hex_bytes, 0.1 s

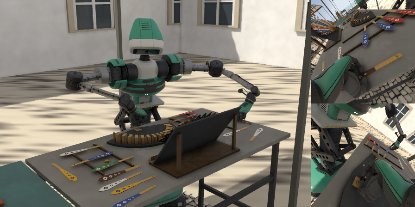R -113 712 1987, -2 99 13, 76 -7 65, 4, tips 18 32 107, 19 59 108, 7 44 69, -10 41 61, -22 41 55. L 525 762 2170, -9 99 9, 76 1 65, 9, tips 18 -30 106, 18 -63 108, 6 -43 69, -10 -41 61, -21 -40 55. Base. Camera 757, 0 28 96, 100 1 0

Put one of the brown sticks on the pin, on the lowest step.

7F87FD848800800800FBB800800800800800800800800800800800800800800800800800800800800800F0B800800800800800800800800800800800800800800800800800800
